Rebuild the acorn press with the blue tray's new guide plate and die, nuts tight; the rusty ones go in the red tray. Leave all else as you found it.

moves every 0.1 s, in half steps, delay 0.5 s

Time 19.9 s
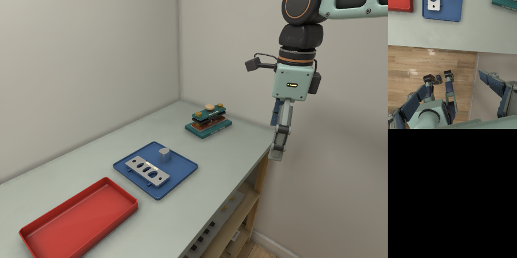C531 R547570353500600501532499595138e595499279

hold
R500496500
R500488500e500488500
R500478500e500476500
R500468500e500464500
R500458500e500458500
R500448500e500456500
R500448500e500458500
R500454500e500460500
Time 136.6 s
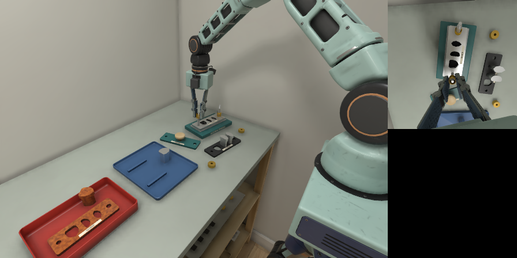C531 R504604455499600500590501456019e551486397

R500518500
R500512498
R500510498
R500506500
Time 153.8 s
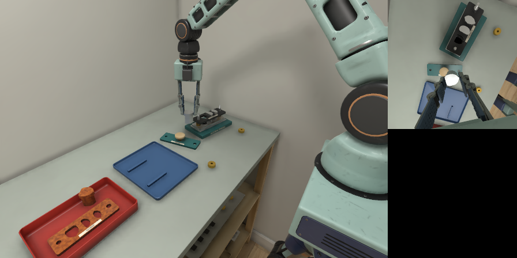C531 R496589438500600499599500484038e551475386

R521552527502516500500e502528528
R507550510
R500532502
R500516500
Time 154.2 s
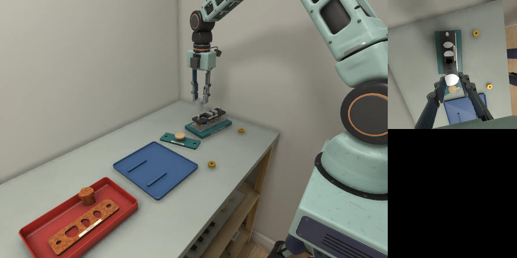C531 R507584455500600499576499435038e553477390

hold
hold
hold
hold
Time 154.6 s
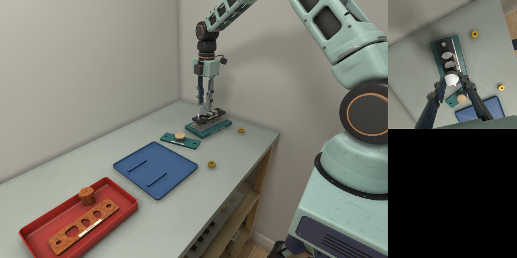C531 R510594461500600499566500425038e553483395

R500504496
R500510496502498502500
R500514498
R500514498
R500510498
hold
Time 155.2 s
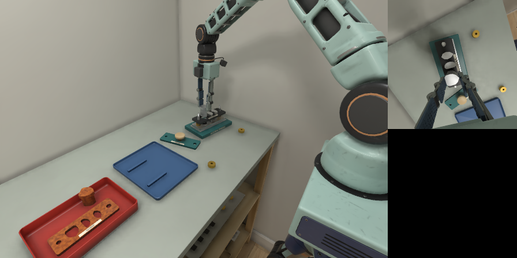C531 R511595461500600499566500425038e553484396

hold
R500508500
R500518500
R500520500
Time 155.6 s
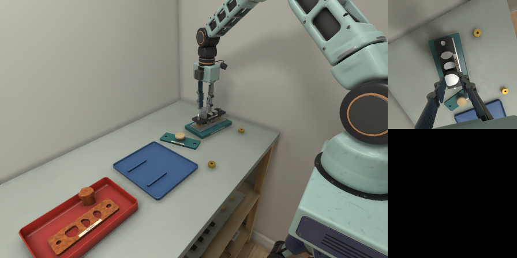C531 R511598460499600500567501426038e553484396

R500516500
R500512500
R500512500
R500510500
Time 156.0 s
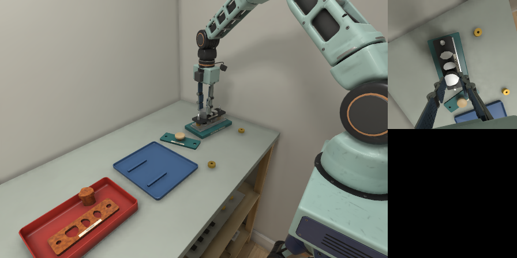C531 R511600460499600500567501426038e552485397

R500508500
R500504500
hold
hold
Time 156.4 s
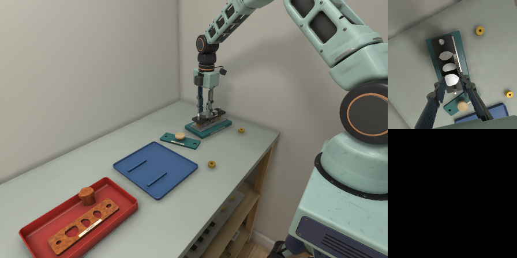C531 R511604460499600500567501426038e552487398

R500502498500500500514
hold
hold
hold
hold
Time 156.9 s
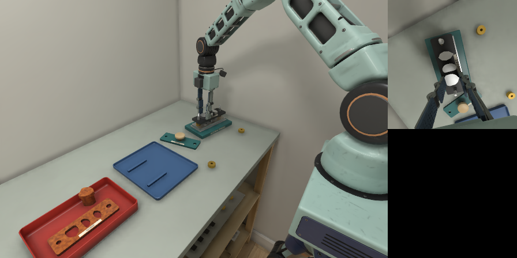C531 R510606460499600500567501426038e551487399

hold
R500486500
R498470500500502500506
R492452494500504500500
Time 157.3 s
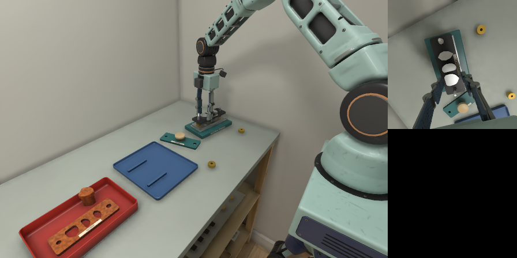C531 R510606460499600500567501426052e551487398

R483446483500510498500
R470460470500536498500
R456480458500564498500
R447498449500574500500
R441506445500576500500e458494466
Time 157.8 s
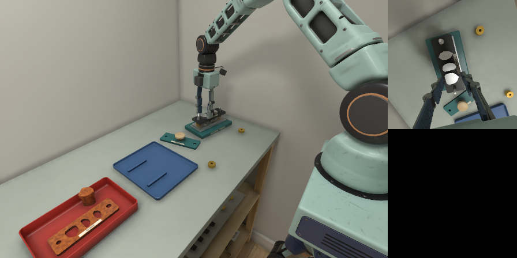C531 R510603460499600500567501425053e551486397

R441508443498578498500e458498468
R441512443498578498500
R447524449500572500500
R458536460502560500500
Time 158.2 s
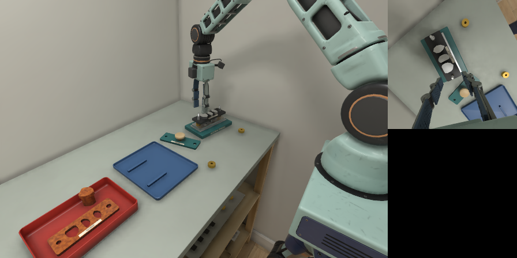C531 R504595454499600501545501411058e547481391

R473550475500536500500
R485558485500514500500
R494552494
R498532498
